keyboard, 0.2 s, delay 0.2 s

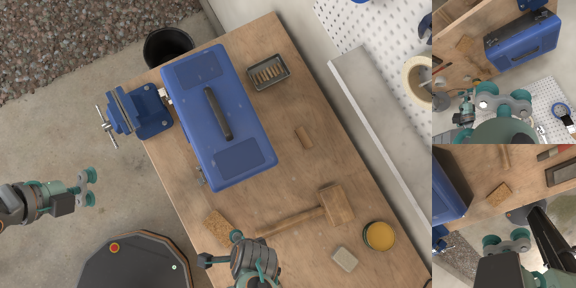R 67 818 -99, -5 100 3, 33 5 -94, 40. L -228 663 30, 60 76 25, 15 -41 90, 40. Camera 1124, 1 99 17, 100 -2 0

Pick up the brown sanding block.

R> a22 f49 w8 k1 q8 l1 L> d10 f18 w2 i8 e10 l7
